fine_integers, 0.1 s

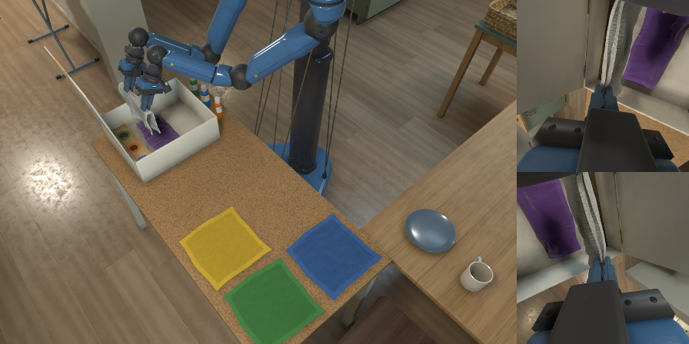R 615 -319 274, 47 1 -88, 88 -1 47, 7. L 615 -176 276, 47 1 -88, -88 1 -47, 7. Base. Camera 967 1024 1408, -35 -48 -81, -78 62 -2
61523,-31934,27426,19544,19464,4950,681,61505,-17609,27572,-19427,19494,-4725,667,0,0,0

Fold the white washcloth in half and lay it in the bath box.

61499,-31592,27555,19497,19428,4936,434,61509,-17244,27647,-19423,19474,-4800,426,1,-787,-8
